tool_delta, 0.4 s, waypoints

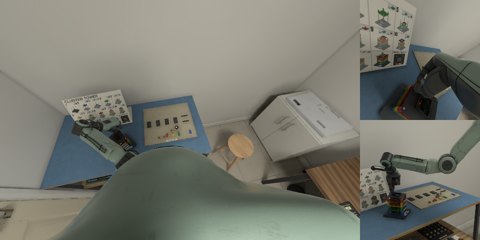R -461 783 409, 0 100 0, 57 0 82, 3, tips 19 41 148, 22 72 150, 8 54 75, -13 52 68. Base. Camera 941, 0 85 53, 100 0 0

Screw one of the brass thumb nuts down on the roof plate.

R499501500500499457502t501499500i500501500m500500500r500499500 B500500500
